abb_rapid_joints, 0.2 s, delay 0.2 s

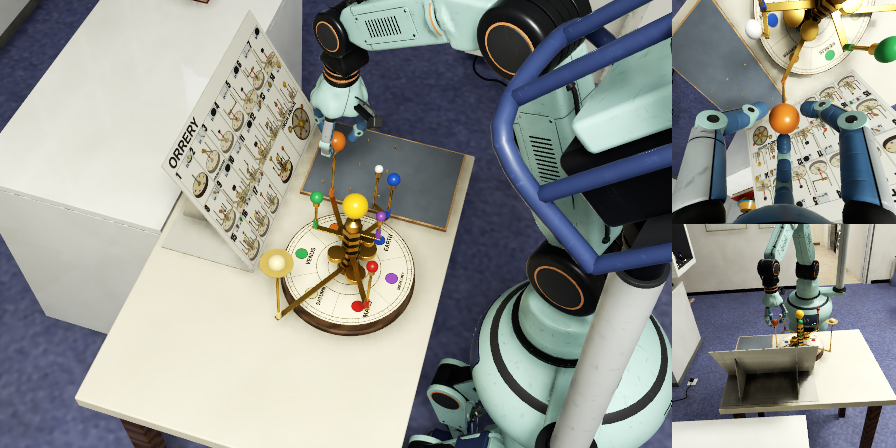R joints 21 15 106 4 52 -55, 419 -157 241, 1 1 -100, 85 53 1, 43, tips 0 -29 146, 26 15 146, -26 15 146. Torso joints 277. Base. Camera 113 698 1265, 19 -54 -82, -92 -38 4
MoveAbsJ [20.9,14.6,106.3,4.3,51.5,-55.2], vmax, fine, tool0;
g_MoveTo 43.2;
Set_thumb [0.0,-29.3,146.0];
Set_index [25.9,15.0,146.5];
Set_middle [-25.6,14.7,145.8];
Set_torso [277.2];
Set_base [0.0,0.0,0.0];

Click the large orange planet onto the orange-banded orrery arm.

MoveAbsJ [21.1,12.9,104.7,4.2,54.9,-55.2], vmax, fine, tool0;
g_MoveTo 45.4;
Set_thumb [0.0,-31.2,146.4];
Set_index [26.4,15.4,146.8];
Set_middle [-26.3,15.5,146.6];
